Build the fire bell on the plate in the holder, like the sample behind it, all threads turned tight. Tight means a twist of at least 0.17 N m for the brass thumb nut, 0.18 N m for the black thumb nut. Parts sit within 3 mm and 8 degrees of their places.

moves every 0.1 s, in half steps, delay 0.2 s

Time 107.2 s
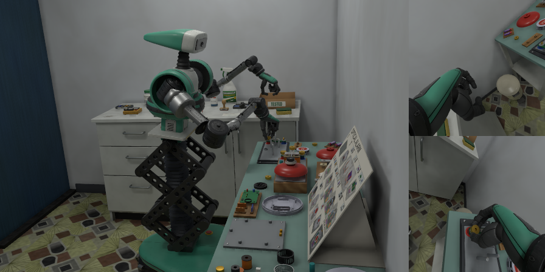C516 R573652752500600500569500572017t516532624i524563625m506565625r490541559l479540554e506620669 L588617828499600500406499533012t518472606i518434608m506457574r491460566l478461559e507608881

Rt501506498i499497499m500498499r500500499l500500499
R501498498500502500500t500501500i500499500m500499500r500500501l500499501
R501500498500488500500t500499500i500501500m500501500
R499500497497444501500t500499500i500501500
R499500497497402501500t500498500i500502500m500502500
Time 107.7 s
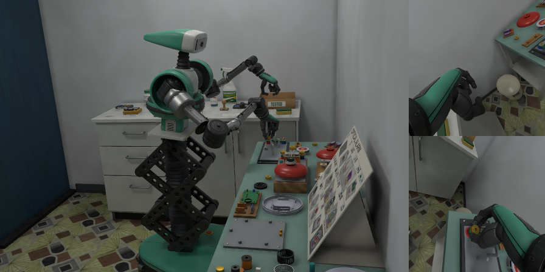C516 R573652752500600500569500572018t516532624i524563625m506566625r490541557l478540552e506620669 L588617828499600500406499533012t518472606i518434608m506457574r490460566l478461559e507608881

R501500498500382500500t500497500i500502500m500503500
R502500501502376501500t499504500i499498499m500496500r500499508l501500507
R499500502502374501500
R499498502502388501500i499498500
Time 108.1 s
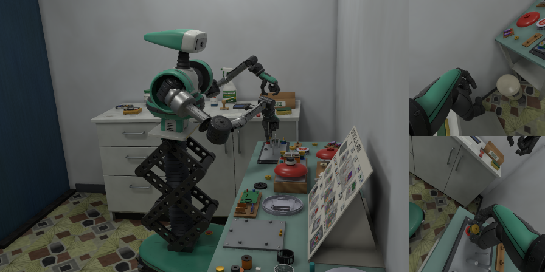C516 R573652751500600498510502600024t516529624i524567626m506568625r490541558l478539553e514615675 L588617828499600500406499533012t518472606i518434608m506457574r490460566l478461559e507608881

R499498502502430501500t500502499i500498500m500500499l500500501
R499500502500486500500t500508497i500496499m500498498r500500498l500500498
R497500501498552499500t500513496i499494498m500496498r500500497
R498500499500598500500t499512497i499496499l501500497
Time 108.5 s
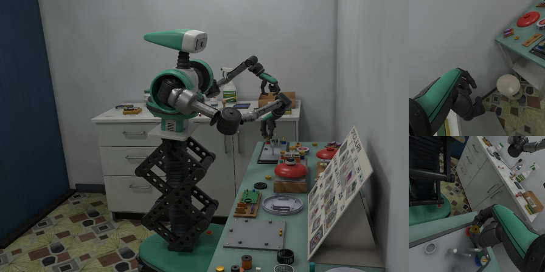C516 R573652752499600500450500587019t516531625i523565626m506565625r490540566l479539560e522611685 L589617828499600500406499533012t518472606i518434608m506457574r491460566l478461559e507608881

R498498499500620500500t500508498r500500497
R500498500500624500500t501508498r500500497l501501497
R499500502500622500500t501509497i499495499m500495498r500500497
R500498500503610499500t500507498i500496499m500496499l500500499
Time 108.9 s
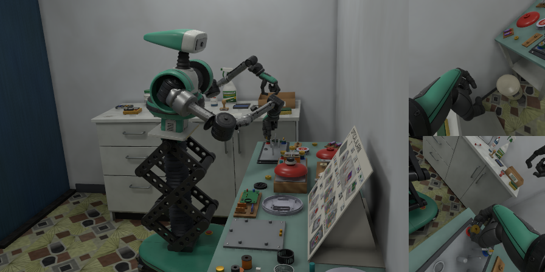C516 R573652752499600499513502599017t515533624i523564625m506566625r490540562l479539556e511617671 L588617828499600500406499533012t518472606i518434608m506457574r490460566l478461559e507608881

R500498500503572499500t500502500i500499500m500499500r500500501l500499501
R503498499501522498500t500499500i500501500m500501500
R501500498498456499500t500499500i500502500m500502500
R501500498497408501500t500499500i500503500m500502500r500500501l500500501
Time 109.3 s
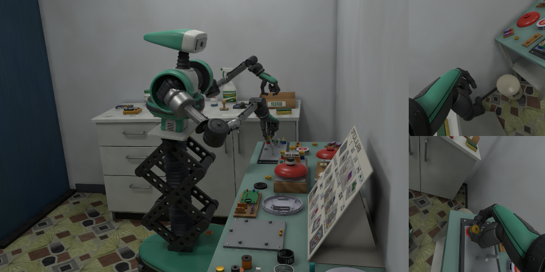C516 R572652752500600500568500573018t515532624i524564625m507566625r490540560l479540555e506619668 L588617828499600500406499533012t518472606i518434608m506457574r490460566l478461559e507608882

R501500498499384502500t500498500i500503500m500503500
R502500501502376501500t500503500i500499500m500497500r499500504l500500504
R502498501502374501500t500504500i500499500m500495500l500500503
R501498503502382501500
